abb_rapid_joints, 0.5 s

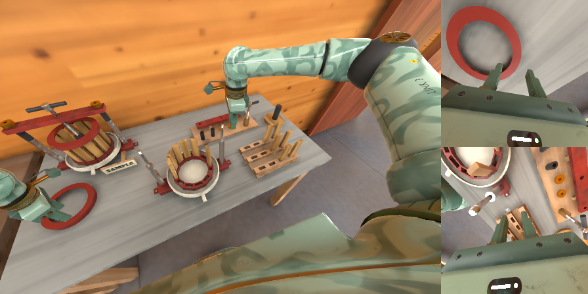R joints 104 38 -106 92 125 -94 3, 516 -203 1009, 0 1 -100, 98 -21 0, 28. L joints 71 69 -88 91 103 -82 -7, 436 441 861, -1 1 -100, -81 -58 0, 50. Torso joints 359. Base. Camera 131 -24 1390, 59 -20 -78, -32 -95 0
T_ROB_R: MoveAbsJ [104.2,38.0,-105.8,91.9,124.6,-94.3,3.0], vmax, fine, tool0;
T_ROB_R: g_MoveTo 28.3;
T_ROB_L: MoveAbsJ [70.7,69.0,-88.3,91.4,103.2,-81.7,-6.9], vmax, fine, tool0;
T_ROB_L: g_MoveTo 50.0;
Set_torso [359.4];
Set_base [0.0,0.0,0.0];

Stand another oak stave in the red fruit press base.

T_ROB_R: MoveAbsJ [104.3,60.4,-104.9,107.1,121.7,-97.6,-11.2], vmax, fine, tool0;
T_ROB_L: MoveAbsJ [70.7,69.0,-88.3,91.5,103.1,-81.7,-6.8], vmax, fine, tool0;
